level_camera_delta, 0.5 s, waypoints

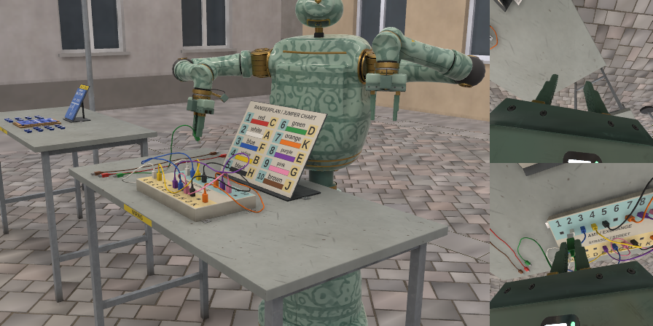R -168 356 1860, -13 99 -11, 57 -2 -82, 14. L 398 249 1540, -5 99 -16, 97 0 -25, 50. Base. Camera 1395, 0 24 97, 100 1 0

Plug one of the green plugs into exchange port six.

R522540379478499533486 L500500500500500500500 B500500500
